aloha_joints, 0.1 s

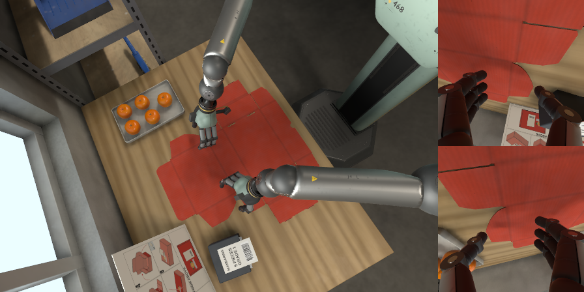R joints 92 21 -116 66 -43 -2 52, 756 -131 853, 43 15 -89, 1 99 17, 84, tips 0 -52 145, 23 50 146, 0 50 146, -23 50 146. L joints 86 23 -105 65 -49 -7 44, 752 130 851, 42 -16 -89, 0 98 -17, 84, tips 0 51 145, 23 -50 147, 0 -50 147, -23 -50 147. Torso joints 723. Base. Camera 753 209 1716, -4 -29 -96, -87 48 -11
[1.504, 0.403, -1.825, 1.135, -0.855, -0.119, 0.769, 0.66, 0.000, 0.051, 0.145, 0.023, -0.050, 0.147, 0.000, -0.050, 0.147, -0.023, -0.050, 0.147, 1.604, 0.360, -2.030, 1.151, -0.758, -0.030, 0.907, 0.67, 0.000, -0.052, 0.145, 0.023, 0.050, 0.146, 0.000, 0.050, 0.146, -0.023, 0.050, 0.146, 0.723, 0.000, 0.000, 0.000]

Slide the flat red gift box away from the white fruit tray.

[1.498, 0.400, -1.826, 1.128, -0.848, -0.119, 0.765, 0.67, 0.000, 0.052, 0.145, 0.023, -0.051, 0.147, 0.000, -0.051, 0.147, -0.023, -0.051, 0.147, 1.597, 0.358, -2.031, 1.147, -0.753, -0.032, 0.904, 0.67, 0.000, -0.052, 0.145, 0.023, 0.050, 0.146, 0.000, 0.050, 0.146, -0.023, 0.050, 0.146, 0.722, 0.000, 0.000, 0.000]
